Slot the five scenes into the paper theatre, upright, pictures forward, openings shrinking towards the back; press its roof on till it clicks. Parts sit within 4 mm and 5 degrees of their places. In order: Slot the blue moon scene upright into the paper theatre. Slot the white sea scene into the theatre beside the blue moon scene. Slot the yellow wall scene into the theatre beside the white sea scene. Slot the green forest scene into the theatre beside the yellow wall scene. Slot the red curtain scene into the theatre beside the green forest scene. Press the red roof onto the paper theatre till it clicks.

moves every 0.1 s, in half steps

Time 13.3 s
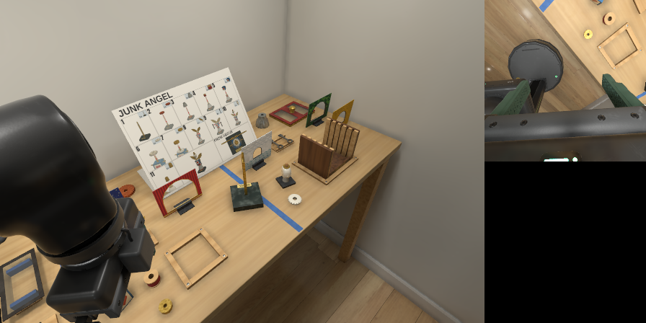C540 R456580286500600500493500600110e509485218

R501500498
B499498500
B496492500
B492483500
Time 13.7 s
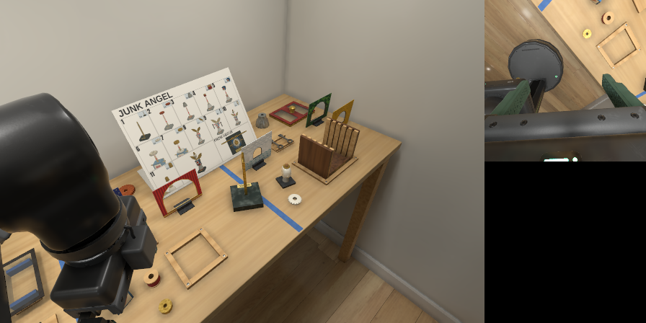C540 R457580287500600500493500600110e509485220

B488475500
B484467500
B480461500
B478455500
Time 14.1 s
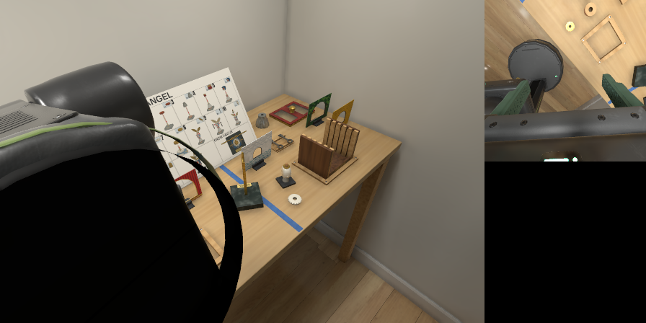C540 R464580304500600500493500600110e515485234

B476450500
B473445500
B471442499
B470440499
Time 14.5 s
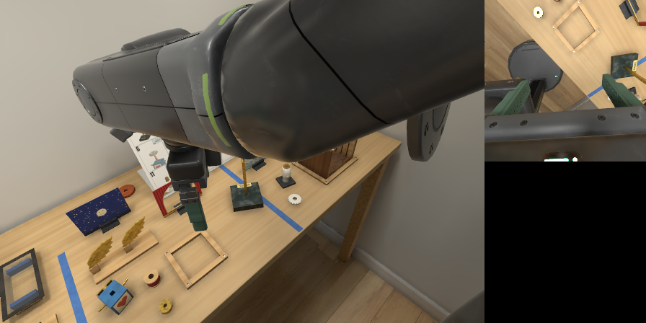C540 R474580330500600500493500600110e525485259

B470439500
B471439500
B471440500
R499498497 B472443500
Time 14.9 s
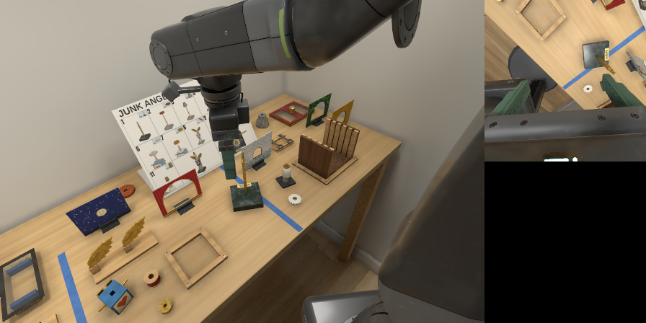C540 R485580357500600500493500600110e536485287

B474446500
B476450500
B478456500
B481463500
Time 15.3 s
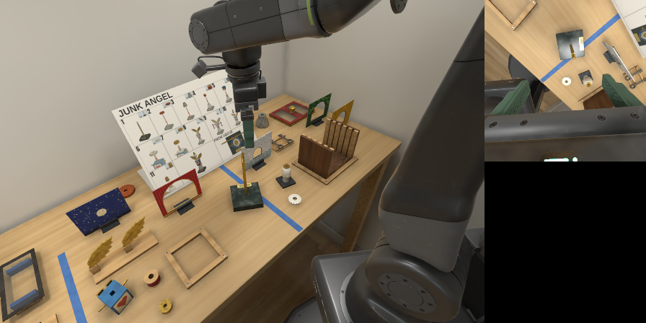C540 R494580379500600500493500600110e546485309

B485469500
B489476500
B492484499
hold
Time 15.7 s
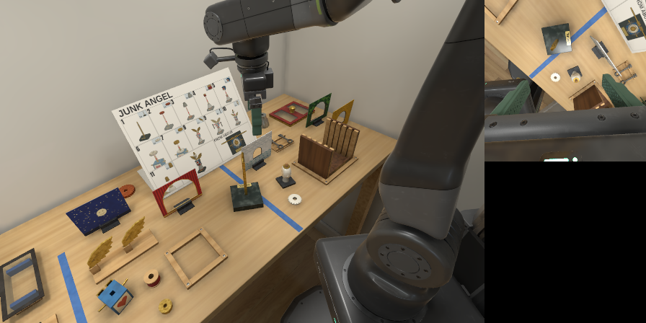C540 R498580389500600500493500600110e550485321

hold
hold
hold
hold
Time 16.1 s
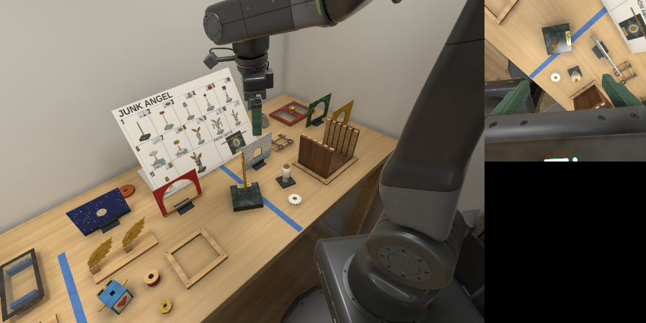C540 R498580388500600500493500600110e550485321

hold
hold
R476504493500500500460
R452510487500500500460
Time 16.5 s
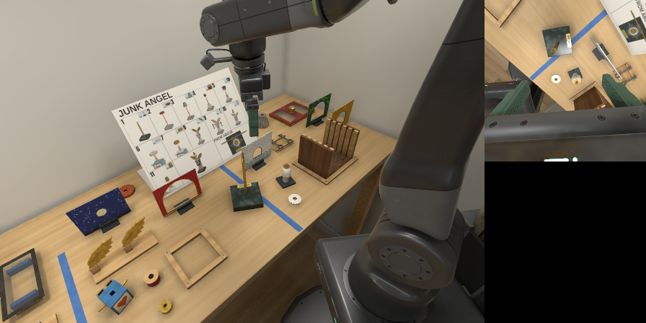C540 R494580388500600500493500600110e549486321

R430516481500504500460
R419516479500512500500
R425516481500522500460
R438512484501532503460
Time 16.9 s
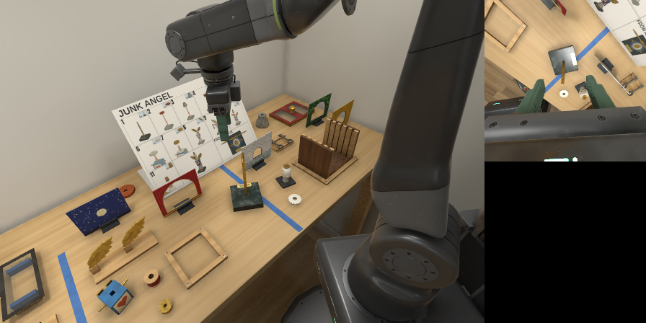C540 R478584384501600500506500600051e540488325

R448510485501536503466
R454508487500536500500
R458508489500536500500
R461508488499536502500
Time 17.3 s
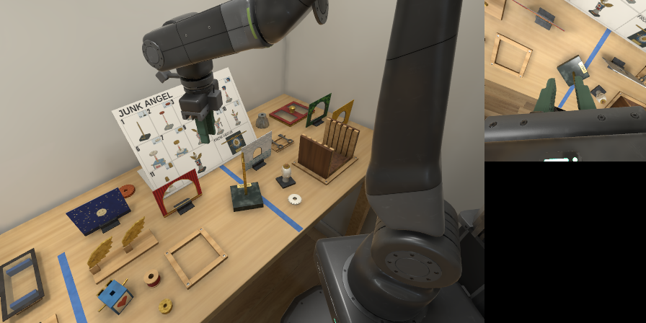C540 R468586382501600500533500594028e533489327

R462508489499536502500
R464506490500536500500
R467506489500536500500
R467506489500536500500
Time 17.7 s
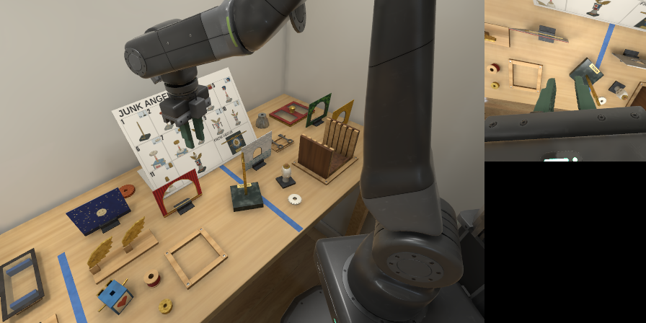C540 R460588379501600500558500581028e527491328

R467506489500536500500
R468506490502536501500
R468506490501536503500
R468506490499536502500
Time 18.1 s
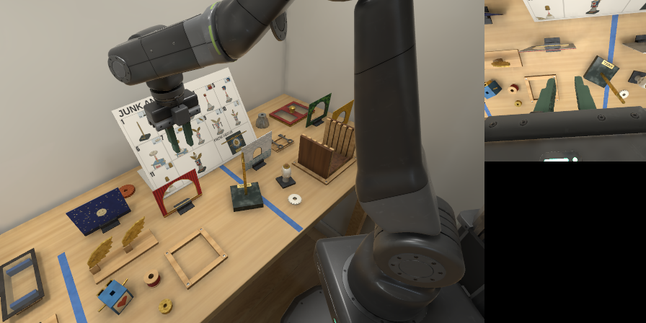C540 R452589378500600500578500562028e522493329

R470506491500536500500
R470504491500534500500
R471506490500534500500
R470506491500536500500
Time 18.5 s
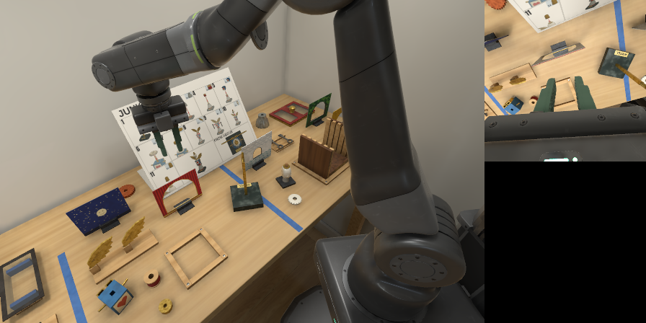C540 R445591376501600500592500539028e517496329

R470506491500536500500
R470504491501536503500
R471504490501536503500
R471506490500536500500
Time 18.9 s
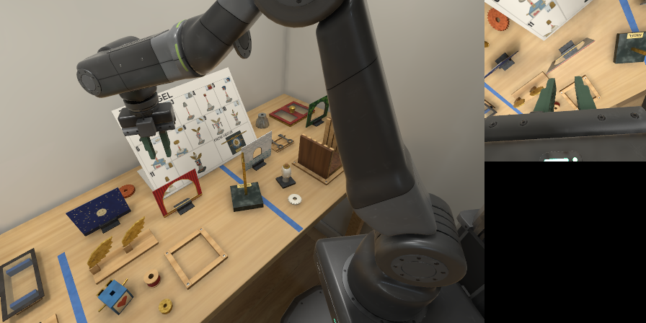C540 R438593374500600500599500512028e512498330

R470506491500536500500
R468506490500536500500
R468504490500536500500
R468504490500536500500
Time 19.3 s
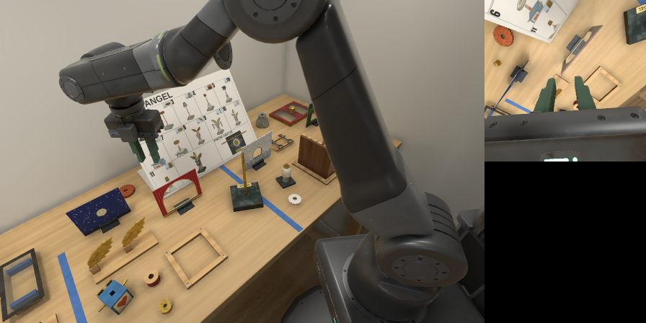C540 R430594373501600500599499484028e506502330

R468506490501536503500
R467506489501536503500
R464506490500536500500
R464506490500536500500
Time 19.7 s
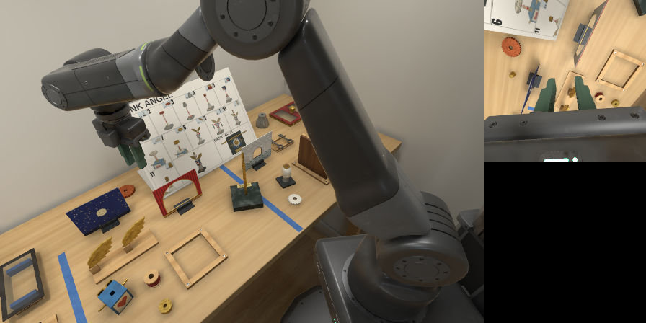C540 R422596371500600500590500457028e500505330

R462508489500536500500
R461508488500536500500
R456508488500534500500
R453508486502534501500
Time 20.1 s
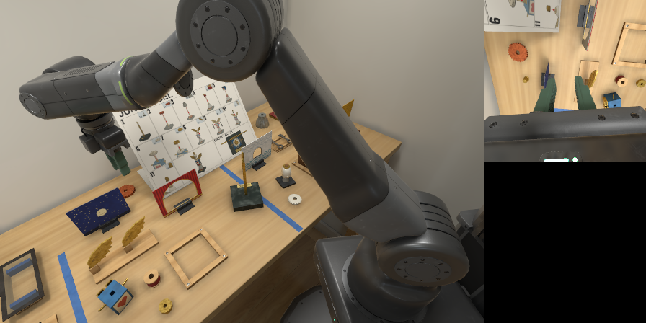C540 R412598369500600500575500434028e493511330

R445510486501534503500
R436512483499532502500
R423516480500518500500
R417518478
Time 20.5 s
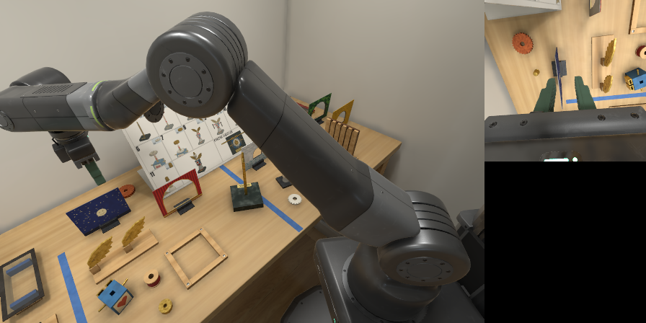C540 R396601365500600500562500422028e482522329

R430516481
R450510486
R476502493
hold
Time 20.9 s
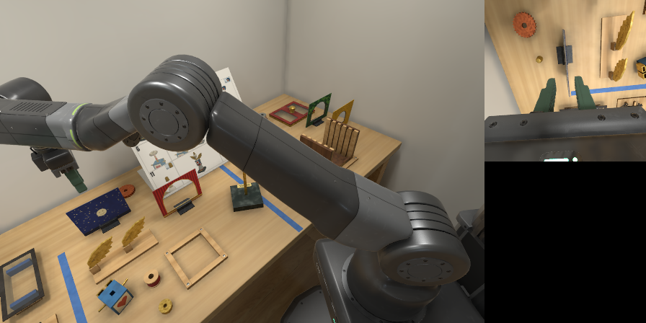C540 R387604363500600500562500422028e473533329

hold
hold
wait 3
R504496498
hold
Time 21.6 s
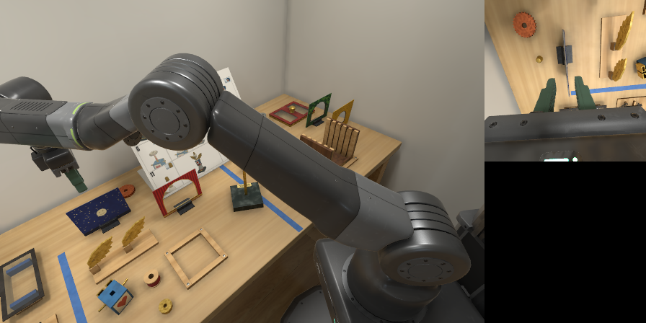C540 R387603363500600500562500422028e473533329

hold
hold
R502522504500502500500
R501546505
R502560504
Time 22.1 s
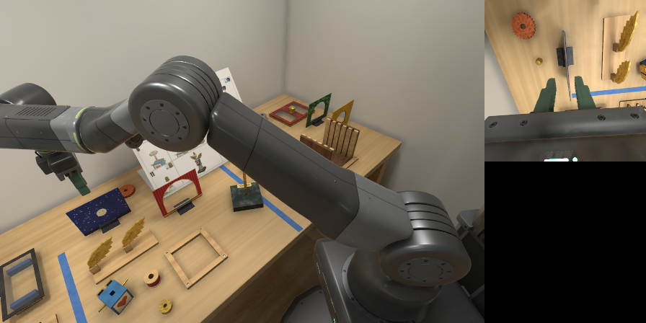C540 R387608363500600500562500421028e472534329

R503560499500500500494
R503548499
R503532499
R503514499
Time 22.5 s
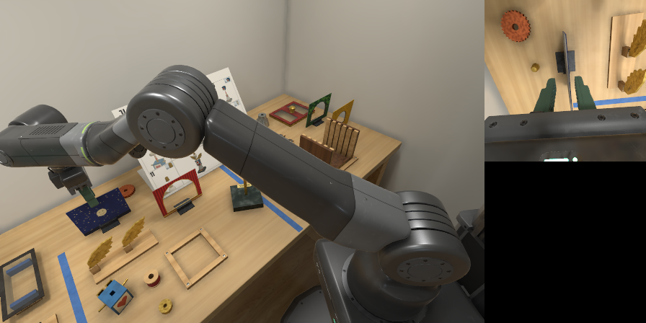C540 R387619364500600500562500421028e471537330

hold
R501498498500500500494
hold
R504498498500500500494
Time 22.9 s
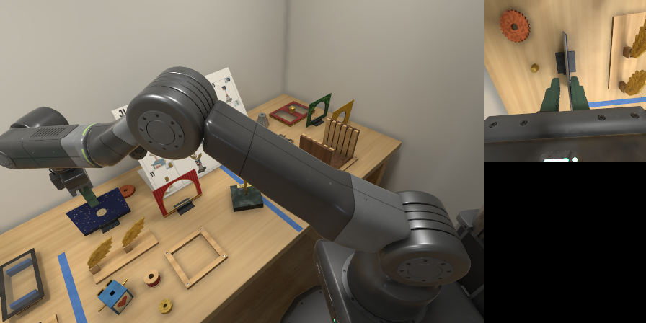C540 R387620364500600500562500421016e470538330

hold
R503498499500500500497
hold
R501498498500500500497
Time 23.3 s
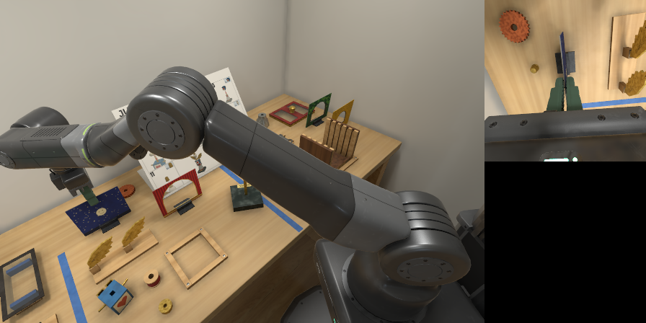C540 R387620364501600500562499421004e470538330

hold
hold
hold
R503472499
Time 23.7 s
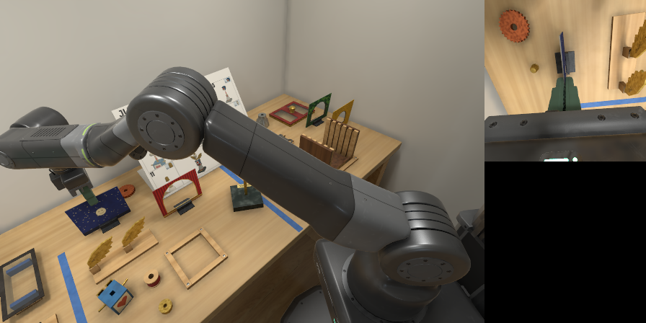C540 R387620364501600500562499421001e470538330

R505442499502500501504
R518418501
R533406503
R553406509
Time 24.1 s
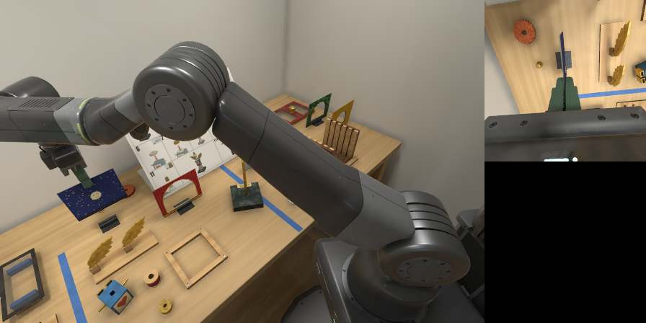C540 R392602364500600501562500421001e476529329

R572418513
R585432518
R594442522
R599454525
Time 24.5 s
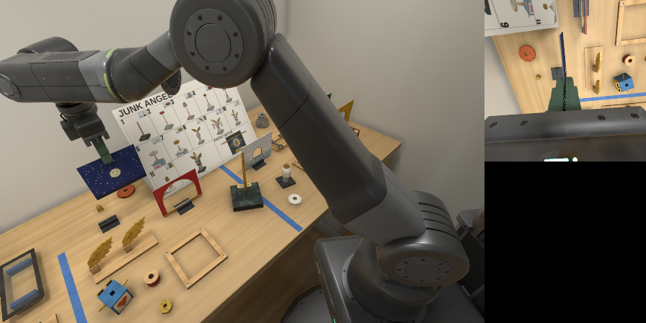C540 R411587369500600500562500421001e491513330

R602464528501498498500
R604474532
R603482534
R605486535501500498500
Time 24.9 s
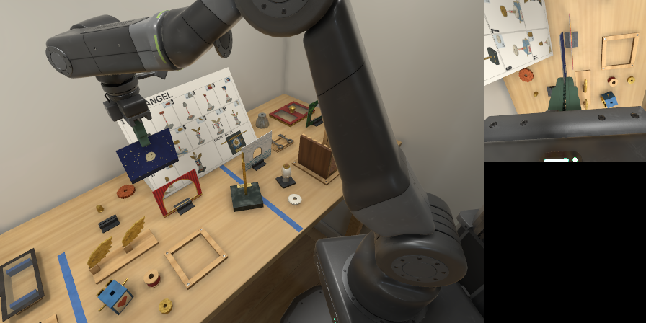C540 R434583377500600501562500422001e508500330

R606492538502500497500
R605496539
R602500540
R604502541501498498500
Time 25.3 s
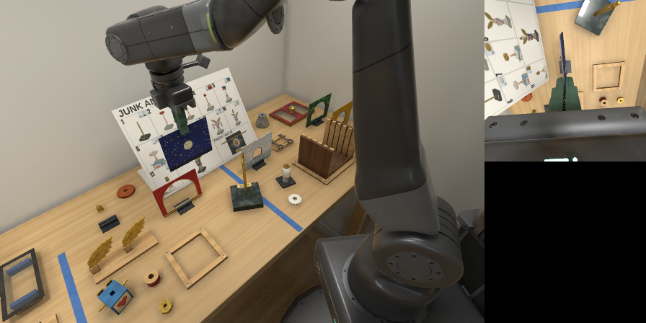C540 R456582386501600501563500422001e523494331

R604502541502498497500
R603504543
R603506543
R603506543501500498500
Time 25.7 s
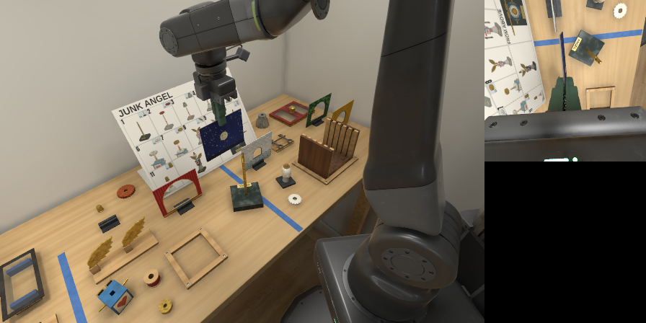C540 R479584396502600502563500422001e534490331

R602504540
R602504540502498497500
R602502540
R602502540
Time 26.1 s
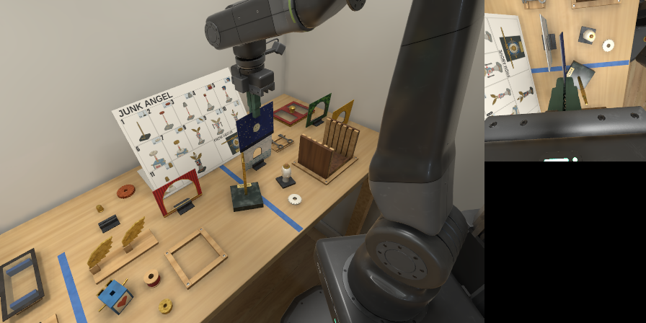C540 R502585405504600503564500423001e542488331

R604500541
R604500541
R602498540504500498500
R600496539
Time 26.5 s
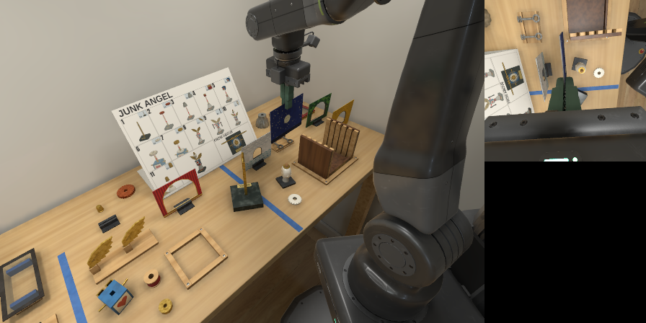C540 R524585414504600504564500423001e548487332

R601496537501500498500
R600498539
R593500539
R574502533
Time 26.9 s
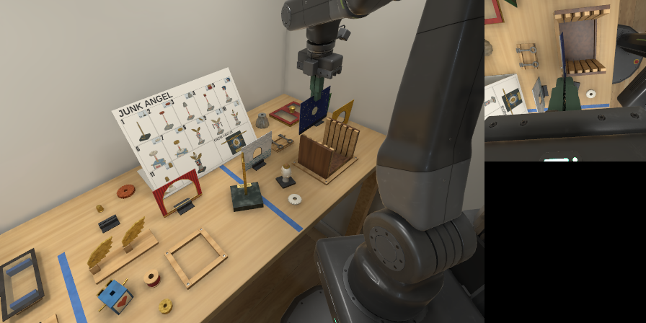C540 R545585423504600504564500423001e553488336

R552502522
R527500509
R506498501
hold
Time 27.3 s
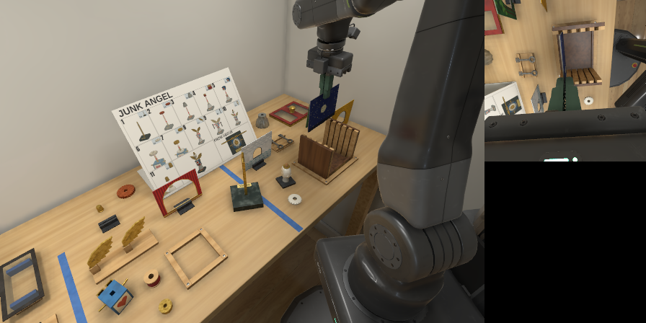C540 R551585425504600504564500423001e554488339

hold
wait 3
R497500498
hold
hold
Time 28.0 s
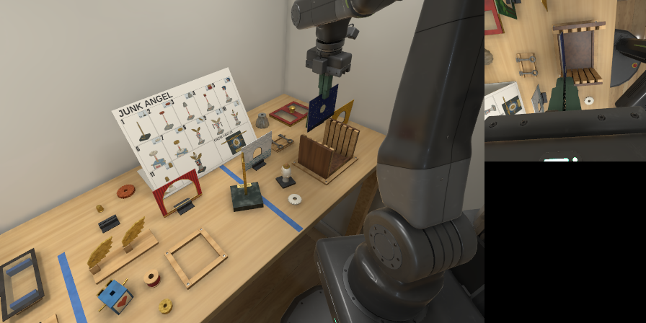C540 R550586425505600504564500423001e554488339

hold
R501508503
R501518505
R501520503
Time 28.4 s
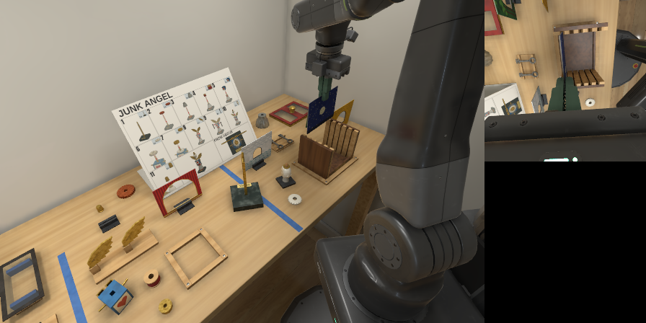C540 R550588426505600504564500423001e554489341

R500518500501498498500
R498514496
R497514493500500500500
R499518497499500502500
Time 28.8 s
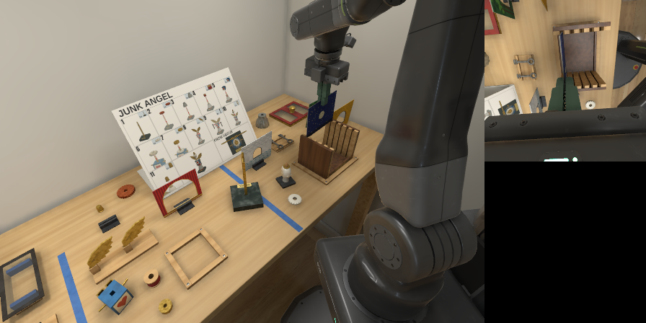C540 R550592426505600504564500424001e553489342

R502526501497500505500
R503546502494500506500
R505564503494500506500
R503578502497500505500
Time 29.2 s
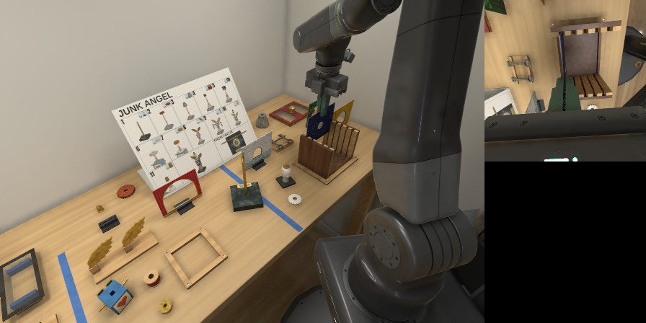C540 R551604427501600500565500424001e552492349

R501582498
R499570497
R499552497
R499530497
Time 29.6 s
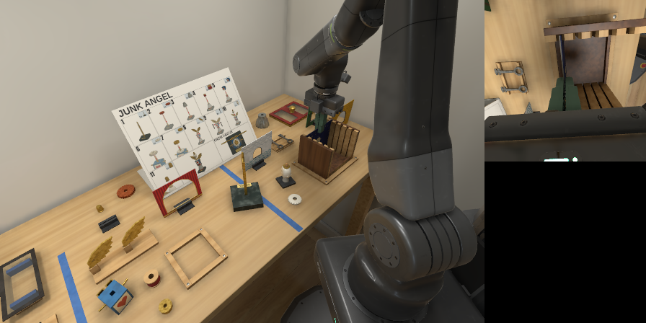C540 R551618427500600500565500424001e550496358

R499516497
hold
hold
R501500498500500500510
R501500498500500500508
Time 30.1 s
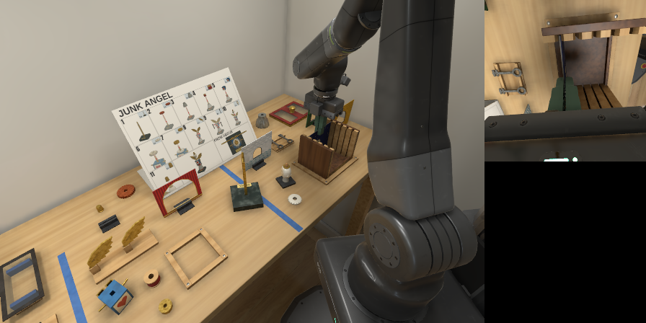C540 R551619427500600500565500424001e550496359

hold
hold
R498494499
R498472499
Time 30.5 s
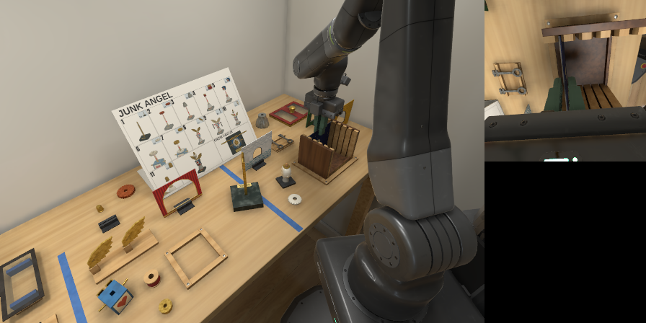C540 R551618427500600500565500424009e550496359

R497448498500500500519
R485426493
R467416492
R442424488
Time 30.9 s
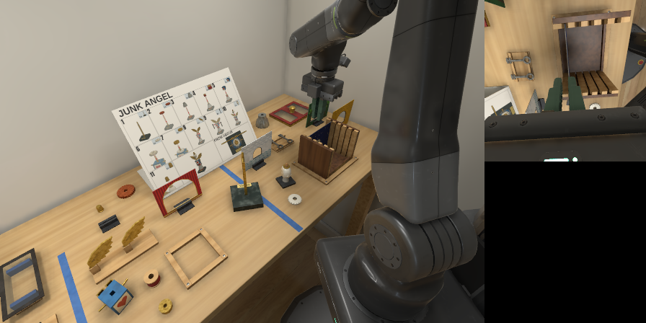C540 R546602426500600500564500424009e551492350

R418442486
R403466484
R396486482
R395504481
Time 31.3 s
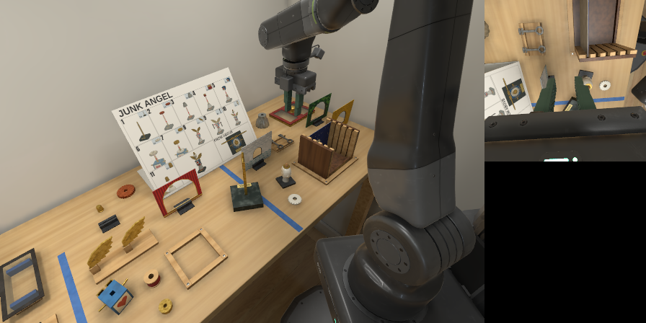C540 R525596423501600500564500424028e546491345

R396514482
R401522483
R409528485
R427524486
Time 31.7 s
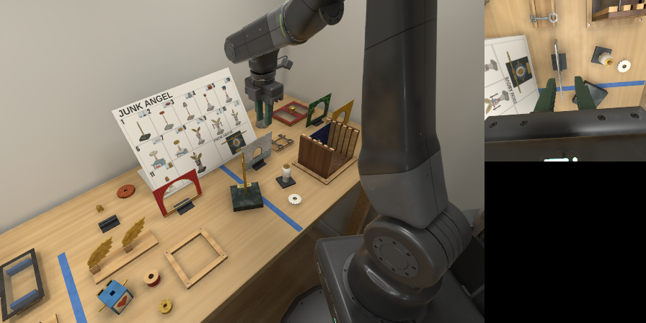C540 R504601419501600500565499424028e536494347

R448518490
R474508494
hold
hold
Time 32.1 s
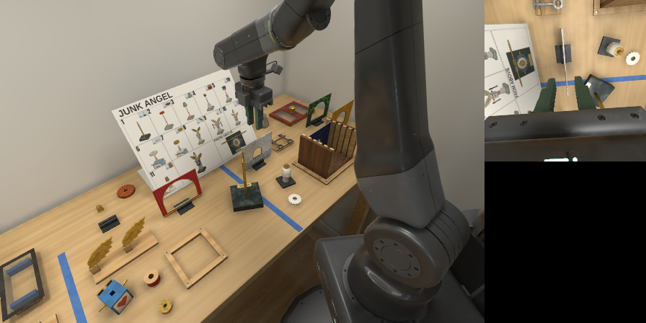C540 R498603419500600500564500424028e533495348

hold
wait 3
R504498498
hold
hold
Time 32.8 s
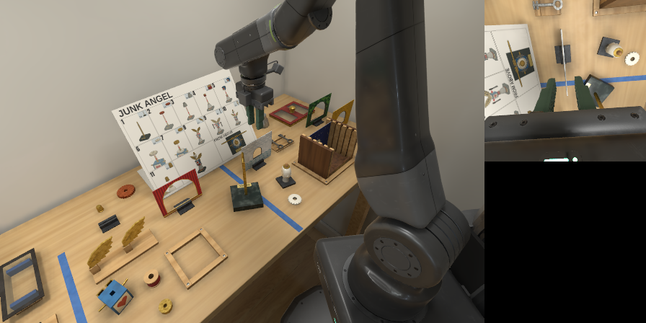C540 R499603419500600500565500424028e533495348

hold
R500522504500502500500
R500548512
R500562507
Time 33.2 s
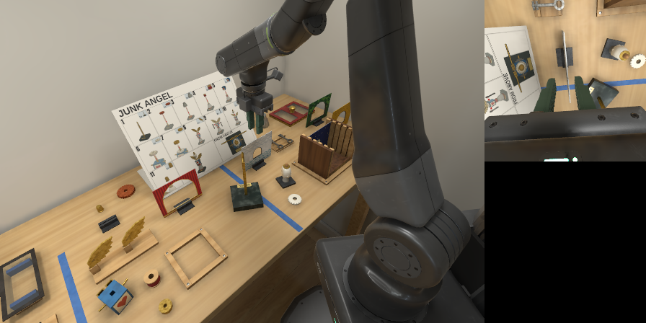C540 R499610420500600500564500423028e531497351

R500562500500500500494
R501550498
R501534498
R502516497
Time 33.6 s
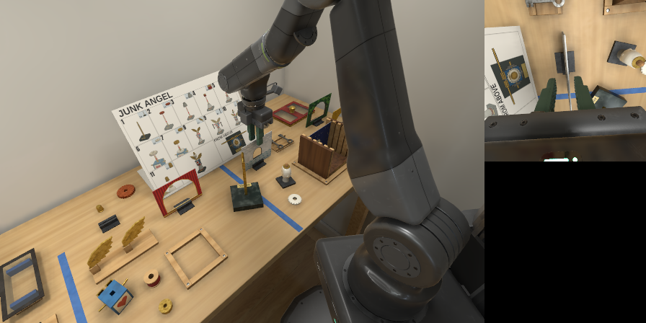C540 R499620420500600500564499423022e527500356

hold
R501498498502500501494
hold
R501498498500500500494
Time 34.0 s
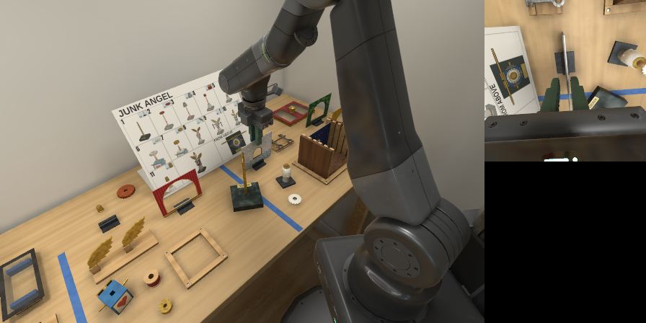C540 R499620420500600500564500423009e527500356

hold
R501498498500500500497
hold
R501498498500500500497
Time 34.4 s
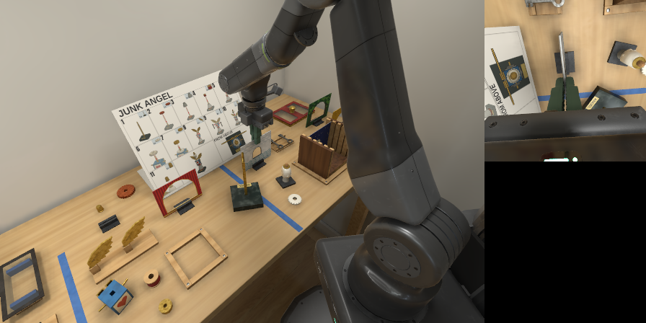C540 R499620420500600500564500423002e527500356

hold
hold
R501478498
R501452498
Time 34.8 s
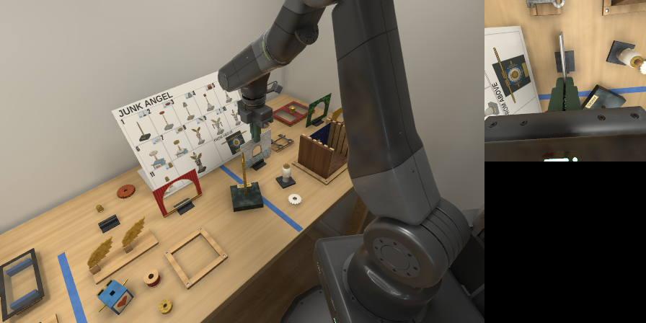C540 R499617420500600500564500423002e528500355

R510430499500500500504
R524418498501500498500
R540414499
R557420499501500498500
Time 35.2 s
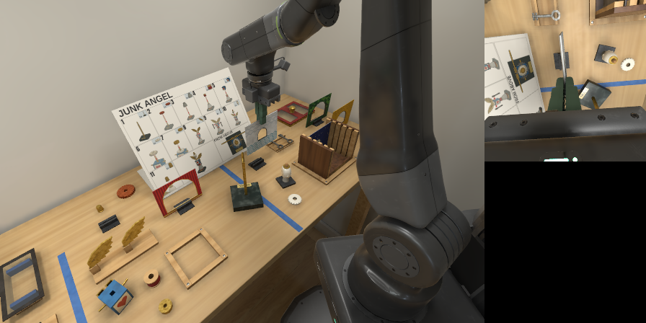C540 R505599420501600501564500423002e535494348

R570432500502500497500
R579442501
R586454500502500497500
R592466502503500495500
